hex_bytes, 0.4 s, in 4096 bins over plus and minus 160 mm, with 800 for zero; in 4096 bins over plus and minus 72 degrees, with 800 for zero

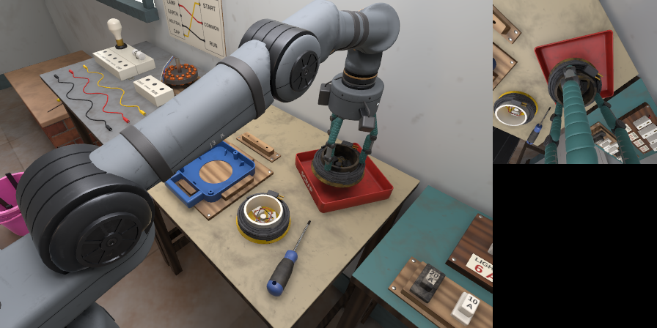R 212 490 545, 1 100 1, 72 -1 69, 86. Base. Camera 594, -3 68 73, 100 4 0

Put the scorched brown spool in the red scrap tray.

7D183D954800800800666800800800
